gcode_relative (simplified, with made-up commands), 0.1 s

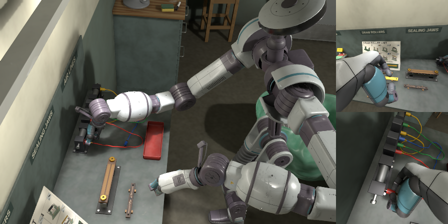R 840 -39 58, 35 39 -85, -26 -83 -49, 0, tips 24 43 133, 27 70 135, 9 56 78. L 521 434 337, 12 -42 -90, -96 -26 -1, 11, tips 24 -36 133, 26 -80 135, 9 -55 93. Base. Camera 654 1234 1464, -11 -72 -68, -99 10 5

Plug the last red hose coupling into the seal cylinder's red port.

T1 G91 G1 X0.0 Y0.0 Z0.0 A0.0 B0.0 C0.0 S0.5
T1 M100 (thumb) 0.4 1.0 -1.1
T1 M100 (index) 0.4 -1.1 -0.6
T2 G91 G1 X0.0 Y0.0 Z0.0 A0.0 B0.0 C0.0 S11.7
